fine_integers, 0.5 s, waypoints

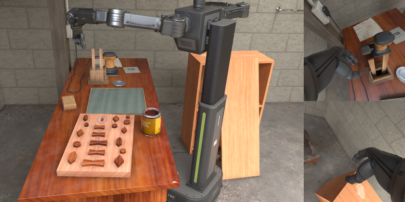R 344 -469 229, 0 0 -100, 90 -44 0, 50, tips 13 8 105, 20 70 105, 6 71 106, -9 34 55, -18 33 50. L 604 356 214, -42 -1 -91, -78 52 35, 25, tips 12 -21 104, 20 -58 106, 5 -58 105, -8 -34 55, -18 -33 50. Base. Camera -694 1572 720, 49 -75 -44, -82 -56 4
34361,-46941,22928,26614,16683,76,4975,1278,817,10470,2019,7011,10519,553,7093,10555,-854,3380,5521,-1815,3257,4966,60427,35614,21387,13438,-23972,-2751,2480,1246,-2071,10421,1955,-5843,10557,507,-5779,10505,-842,-3371,5508,-1762,-3257,4981,0,0,0

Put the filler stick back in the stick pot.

done
